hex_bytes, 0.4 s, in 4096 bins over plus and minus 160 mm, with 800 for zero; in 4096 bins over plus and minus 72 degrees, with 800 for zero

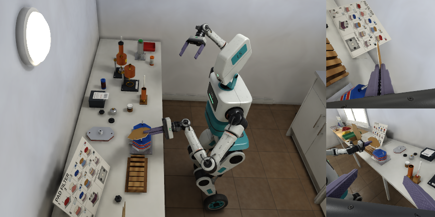R 269 1163 1844, -45 50 -74, -72 28 63, 128. L -12 1353 1229, -96 13 -23, -22 -88 42, 3. Base. Camera 1553, 5 68 73, 100 -7 0

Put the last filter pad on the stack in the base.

80080080080080080000051A78D72A7BC8C0662FFF800800800
